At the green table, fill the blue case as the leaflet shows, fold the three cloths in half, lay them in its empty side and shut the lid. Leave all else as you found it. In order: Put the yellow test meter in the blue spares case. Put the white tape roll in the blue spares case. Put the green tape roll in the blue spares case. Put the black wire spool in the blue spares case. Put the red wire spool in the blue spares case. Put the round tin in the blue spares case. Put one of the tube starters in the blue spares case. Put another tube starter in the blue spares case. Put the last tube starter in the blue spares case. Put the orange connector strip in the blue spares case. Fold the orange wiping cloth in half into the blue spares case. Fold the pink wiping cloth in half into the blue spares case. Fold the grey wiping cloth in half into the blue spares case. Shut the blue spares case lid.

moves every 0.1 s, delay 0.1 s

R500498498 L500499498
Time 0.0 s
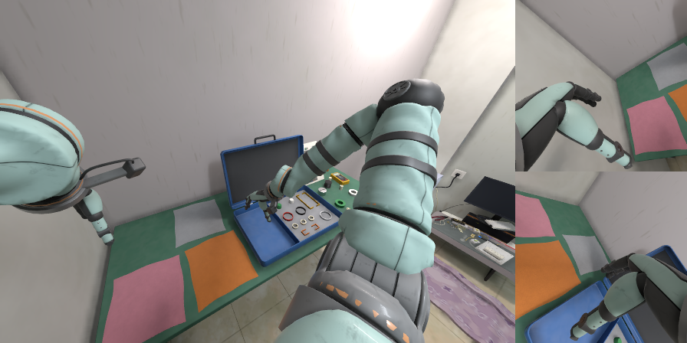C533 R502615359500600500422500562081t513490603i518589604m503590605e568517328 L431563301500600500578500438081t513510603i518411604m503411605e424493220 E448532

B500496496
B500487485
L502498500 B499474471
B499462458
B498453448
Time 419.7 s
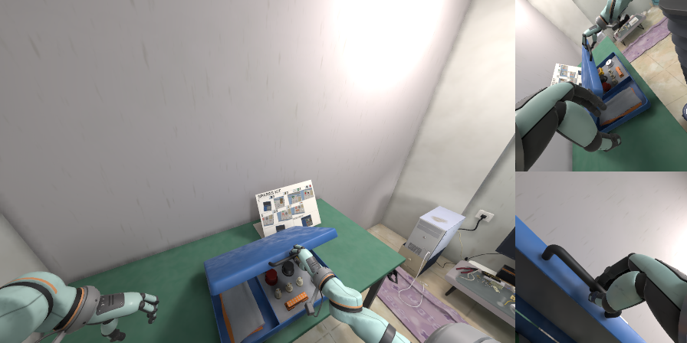C527 R532636353468565569472424559000t513533603i518543604m504542604e597622249 L435617296500600500421500438040t512487604i518434605m503434605e371568225 E471526

R503510486502500501500
R505514484502500501500
R506517483502500501500
R505519483502500501500
R505520483502500501500t504516493i499489496m500497499
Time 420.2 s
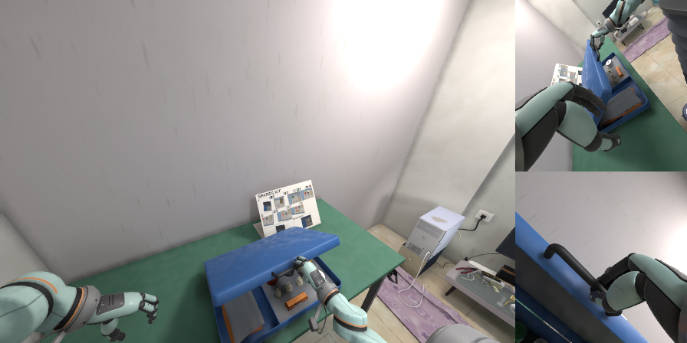C526 R535645347467561571473421555000t513535602i517543604m504542604e584627236 L435617296500600500421500438040t512487604i518434605m503434605e371568225 E471526

R505520483502500501500
R505520484502500501500
R505521485502499501500
R504521485502500501500
R504522486502500502500
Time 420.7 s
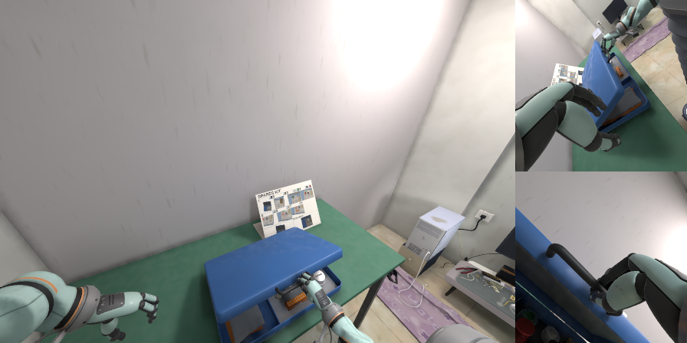C526 R538657341465557574475418552000t513534603i517543605m504541604e570630229 L435617296500600500421500438040t512487604i518434605m503434605e371568225 E471526

R504522487
R503522488502500501500t505518493i500488495
R503522488502500501500
R502522489502500501500e495503505
R501520490502500501500
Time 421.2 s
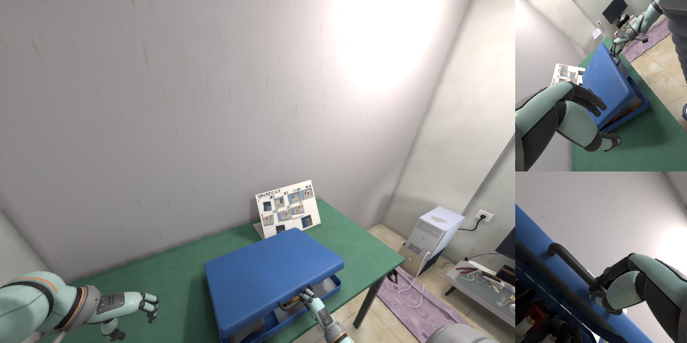C526 R540670336464553577477415548000t514534604i520542605m504540604e564631230 L435617296500600500421500438040t512487604i518434605m503434605e371568225 E471526

R501517491501500501500
R500515492
R499513493501500500500
R499512493
R499511494501500501500
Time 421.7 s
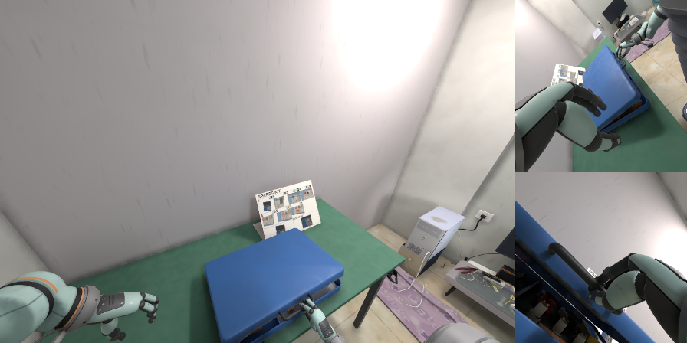C526 R541679335464551578478414546000t514534604i520542605m504540604e562633234 L435617296500600500421500438040t512487604i518434605m503434605e371568226 E471526

R499511494
R499510494
R499508495500500500500
R499505495
R498503495500499500500
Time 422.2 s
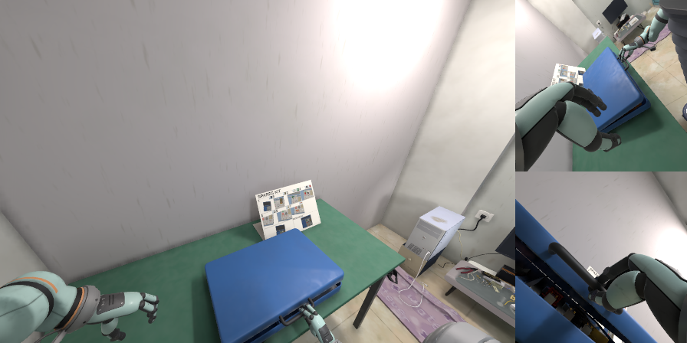C526 R542685334463549579479413545000t514535604i520542605m504540604e562634237 L435617296500600500421500438040t512487604i518434605m503434605e371568226 E471526

R498501496
R498499496500500500500
hold
Rt504518491i496488494m500499500
hold
R498499496
R498500496m500496497
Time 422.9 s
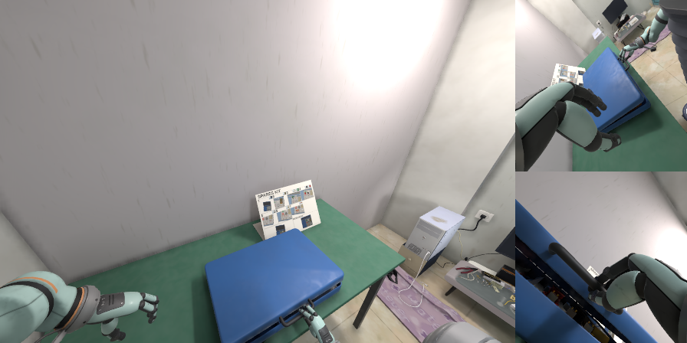C526 R542685334463549579479413544000t514535603i521542604m504540604e562634238 L435617296500600500421500438040t512487604i518434605m503434605e371568225 E471526

R498501495
R499502495
R499503495501500500500
R499503495
R499503495i495488494m500498499
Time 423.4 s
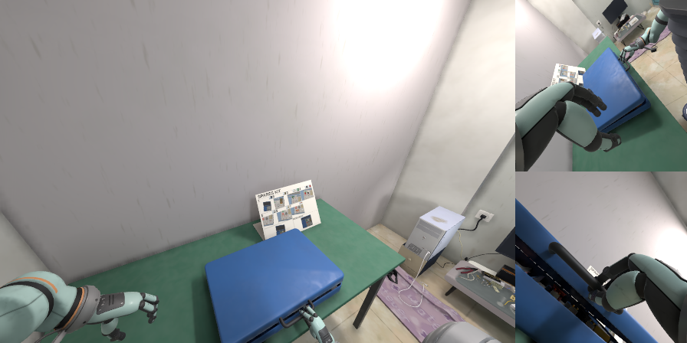C526 R542687334463548579479412543000t514535603i521541604m504539603e562635240 L435617296500600500421500438040t512487604i518434605m503434605e371568225 E471526

R498503495
R498503495
R499503496
R499503496501500500500
R499503496
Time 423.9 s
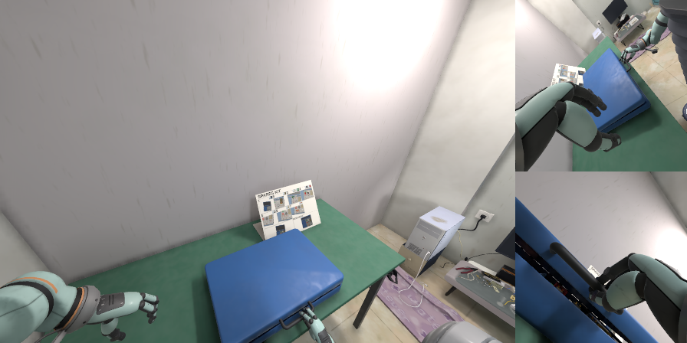C526 R542689333463548579479412543000t514535603i519542604m503539603e562635242 L435617296500600500421500438040t512487604i518434605m503434605e371568226 E471526

R499504496
R499504496
R499503496500500501500
R499503496
R499503496
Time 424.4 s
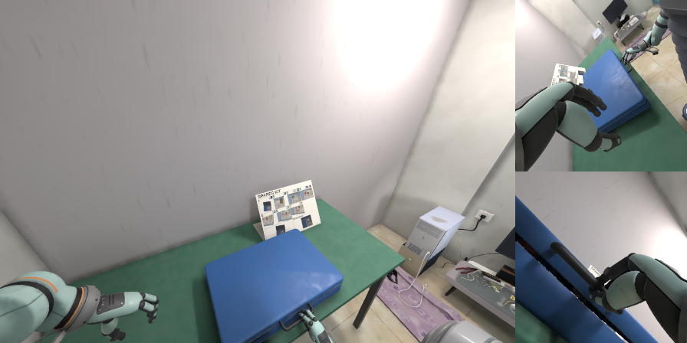C526 R542692333462547580480412542000t514535603i519542604m503539603e561636245 L435617296500600500421500438040t512487604i518434605m503434605e371568226 E471526

R499504496
R499504496
R499503496501499500500
R499504496i497486493m501496498
R499504496
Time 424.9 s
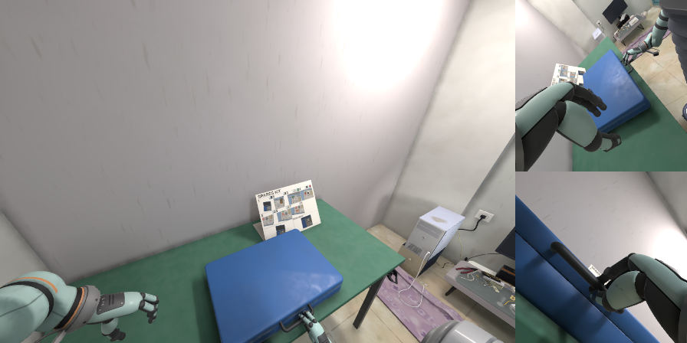C526 R542694333462545580480411541000t514537602i519543605m503539603e562636248 L435617296500600500421500438040t512487604i518434605m503434605e371568226 E471526

R499504496t505514494i497484492m500497498
R501496499500500500500t501513495i498484493m500498499
hold
Rt501514494i498485494m500497499
Rt502516493
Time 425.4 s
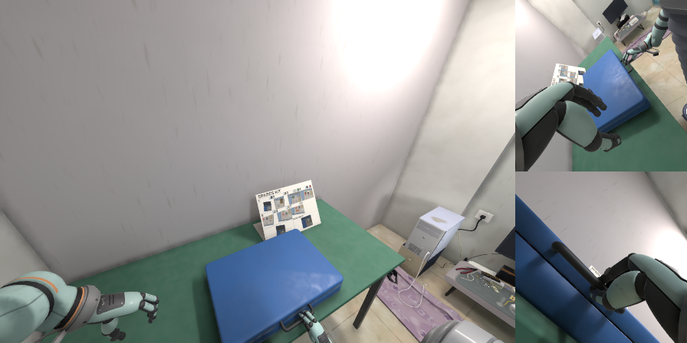C526 R542693334462546580480411541000t514536603i518543605m504538603e562636248 L435617296500600500421500438040t512487604i518434605m503434605e371568226 E471526

Ri498485493
Ri496484493m500497499
hold
Ri499485493
R501500498
hold
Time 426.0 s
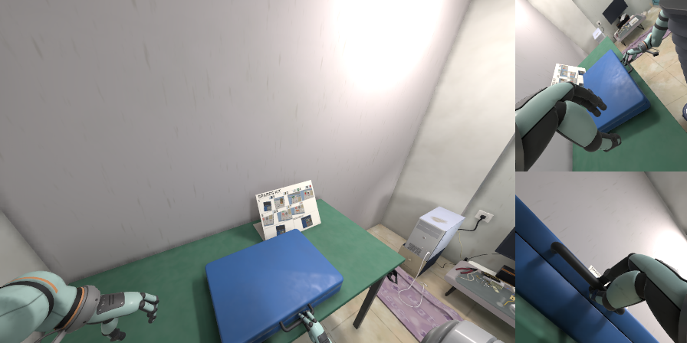C526 R542693334462545580480411541000t514536603i517543605m503537603e562636248 L435617296500600500421500438040t512487604i518434605m503434605e371568226 E471526

R502501498
hold
R502501498
R502502498
R502502498
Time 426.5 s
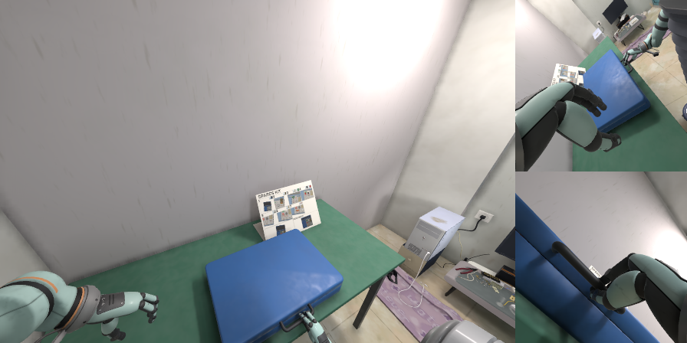C526 R542694334462545581480411541000t513537603i517544606m503538604e562636249 L435617297500600500421500438040t512487604i518434605m503434605e372568226 E471526

R502502498
R502503498
hold
R502504498
hold
R501504498
